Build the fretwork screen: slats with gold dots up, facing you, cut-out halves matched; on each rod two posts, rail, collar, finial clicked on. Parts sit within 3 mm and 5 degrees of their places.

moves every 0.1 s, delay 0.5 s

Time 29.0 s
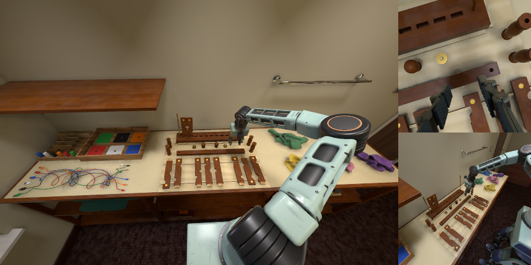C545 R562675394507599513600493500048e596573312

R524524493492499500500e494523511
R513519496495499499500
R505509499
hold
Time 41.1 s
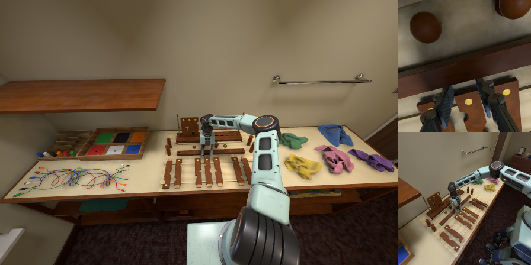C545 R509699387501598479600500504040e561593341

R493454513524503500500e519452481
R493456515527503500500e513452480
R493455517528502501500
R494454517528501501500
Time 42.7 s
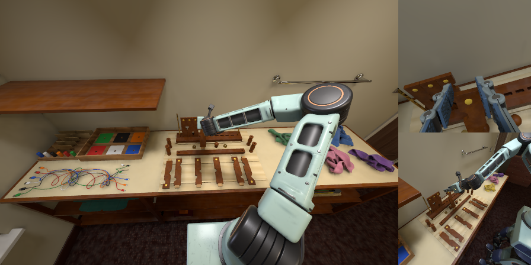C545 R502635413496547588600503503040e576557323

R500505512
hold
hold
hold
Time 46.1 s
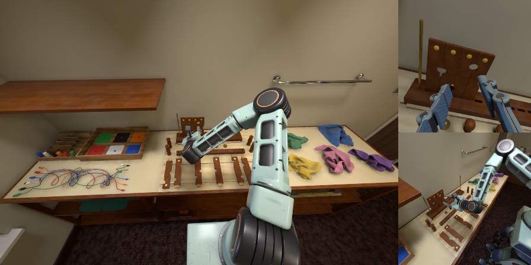C545 R485652394503545589579445525048e549562339

R479514466484484478500e475492497
R479514466484482480500e478494497
R480513468484480481500e483496497
R482513470485479482500e485497498
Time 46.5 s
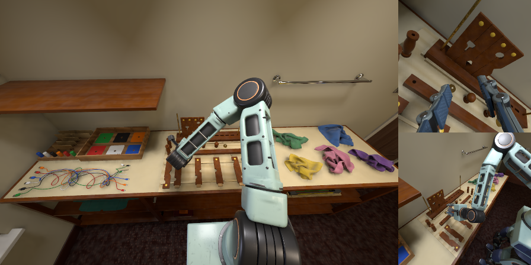C545 R475658379507561579546428551048e533555338

R483513472486477483500e487498498
R484512473487476485500e489500499
R485512474487475486500e491501499
R486512476488474486500e492502500
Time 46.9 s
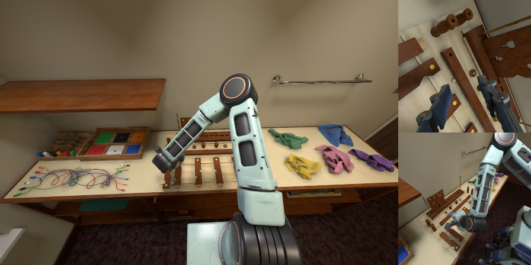C545 R465664364509575565506434575048e523553337

R487512478489473487500e493504501
R488512478490473489500e495505502
R489512479490472490500
R489512479490471490500
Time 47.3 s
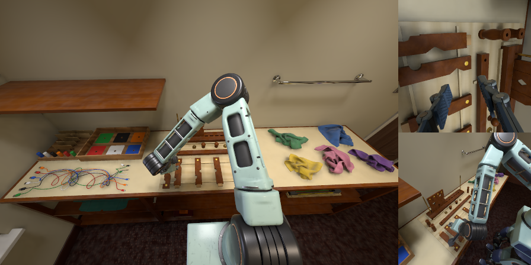C545 R458670351507585552463454581048e517553336

R489512480491470491500
R490513480492470492500e495509503
R490515481492471492500e495513505
R490519481492471493500
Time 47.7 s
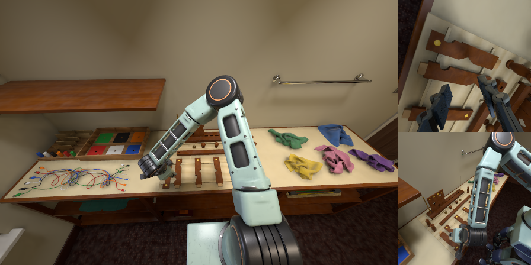C545 R453675342504591541426475563048e514555337

R491522484493475495500
R494523489496482497500
R496517493498489498500
R499508497
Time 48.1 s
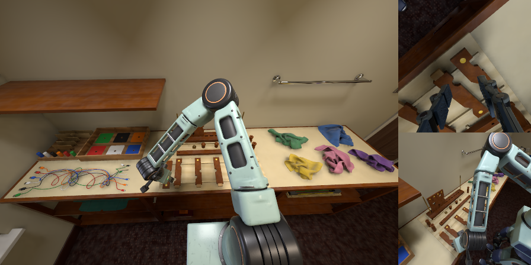C545 R448681333500595530404493525048e511558338

hold
hold
hold
R500509500
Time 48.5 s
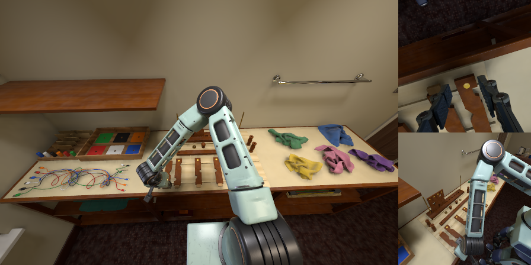C545 R445690327499597523400500497048e507565339

R500518500e497515505
R500520500
R500515501
R500507500
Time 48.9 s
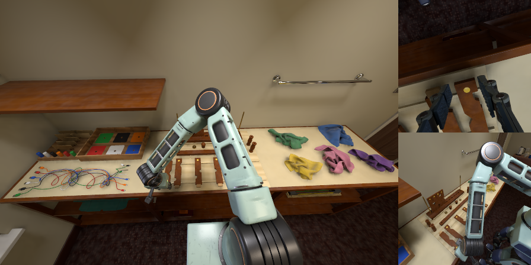C545 R445691327499597523400500496048e507565339

hold
hold
R500500500
hold
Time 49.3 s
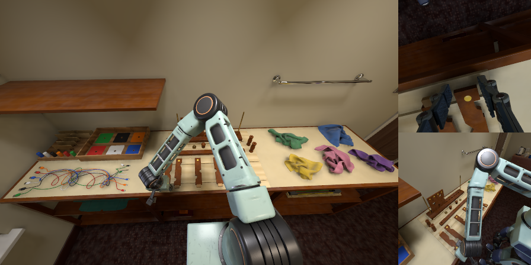C545 R445698328499597523400500496048e505571341

R500500500499500500483
hold
hold
hold
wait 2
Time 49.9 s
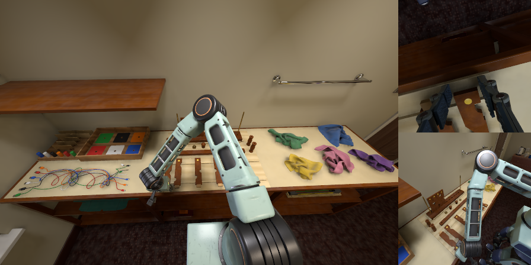C545 R445699328499597523400500496048e505571341

hold
hold
R500498500
R500487500501500500500
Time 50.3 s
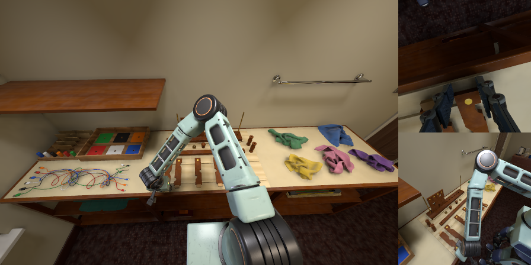C545 R445699328499598522400500496041e505571341

R502474503502503501500
R507470512504513503500e514478496
R512473520507524505500e516482497
R514477525509529507500e514484497
R514480525509530508500e512487497
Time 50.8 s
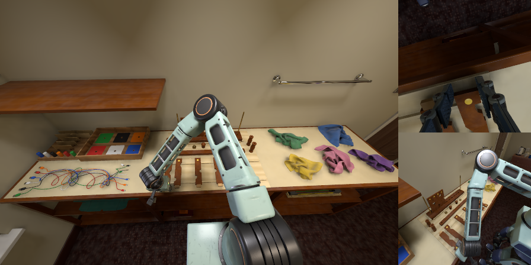C545 R445698327499598522400500496040e505571341

R515482526509530509500e512489497
R515483526510529510500e512491497
R515482527511529511500e512492498
R516483527511528511500
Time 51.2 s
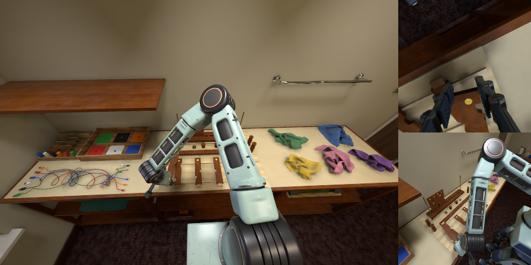C545 R449685333499596530402493521040e510562339

R517483528511528512500
R518482528511527514500
R518480528512526515500e518495498
R519480529513525516500e518498499
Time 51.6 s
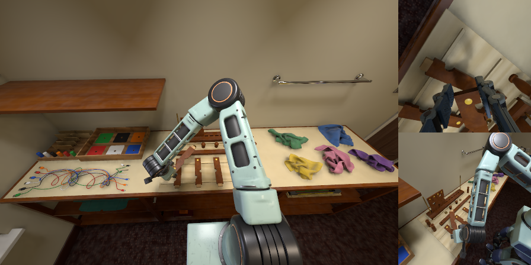C545 R456676347503590544428471563040e518556338

R520479531514525517500e519497499
R521478532514524518500e521497498
R522478531514522519500e524499498
R523477532514520521500
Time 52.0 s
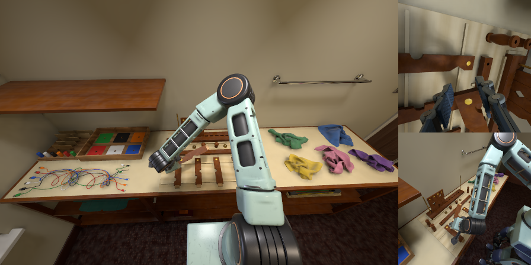C545 R464668359505582556467448579040e525553337

R523478533514519522500
R524478534515519523500
R525480533514517523500
R526481533514515525500e537514497
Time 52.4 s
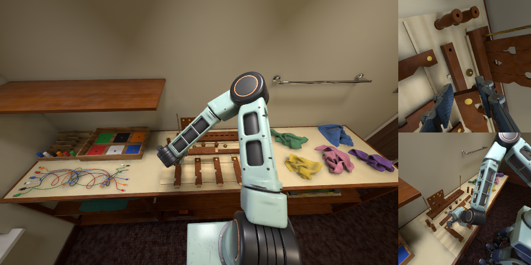C545 R474659373507571570512430570040e535552336

R527482533514514526500e541518496
R527483533514513527500e540521494
R528484533513511528500e542524491
R529486533512509528500
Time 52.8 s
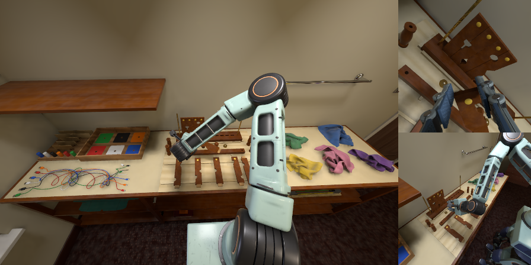C545 R484649388506558581554429546040e549553334

R530488535512508529500
R529490536512507529500
R523495537510505525500
R518501539507503520500
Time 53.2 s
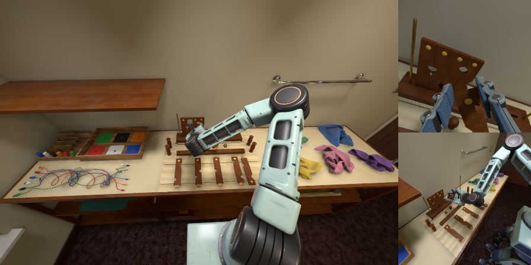C545 R496642402502542591585452520040e567562331

R508507534504501512500
R500509524
R497506512
R498502504
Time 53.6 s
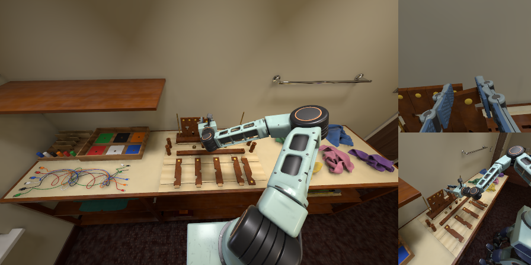C545 R509638418498526596599490505040e584577326

hold
hold
R498503500
R497505500
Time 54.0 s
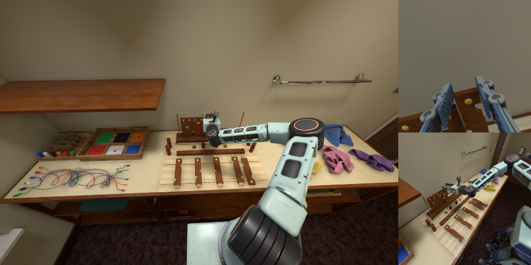C545 R511641429496522597600500504040e585585326

R498506501
R500505500
R500505500
R500505500
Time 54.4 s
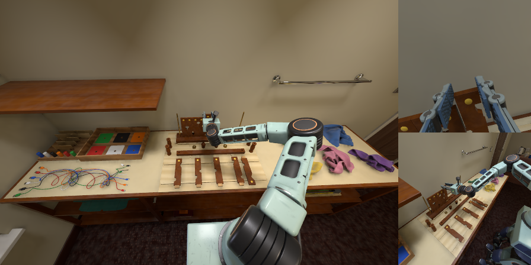C545 R511641430496523597600500504040e584585327

R500506500
R500505500
R500503500
hold
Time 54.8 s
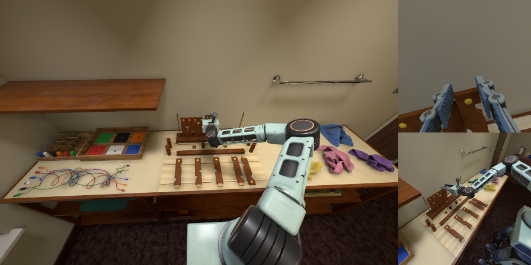C545 R510643430496523597600500504040e584586327

hold
hold
hold
R500500500500500500510
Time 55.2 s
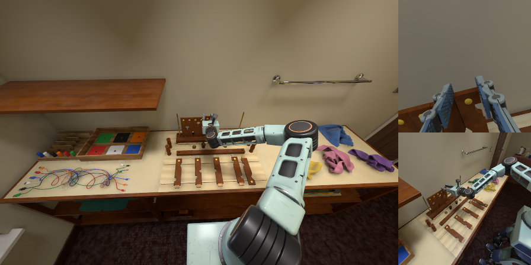C545 R510646430496523597600500504040e584588328

R500500500500500500508
hold
hold
R500498492
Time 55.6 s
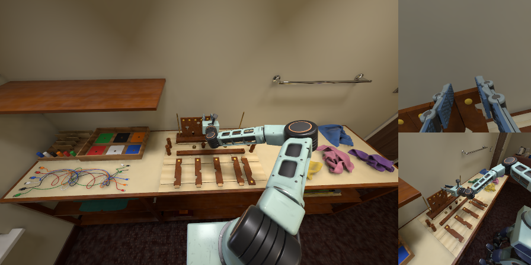C545 R510646430496523597600500504040e584588328

R501495478
R506498469495502499500
R515506467486504498500
R521516472477505497500
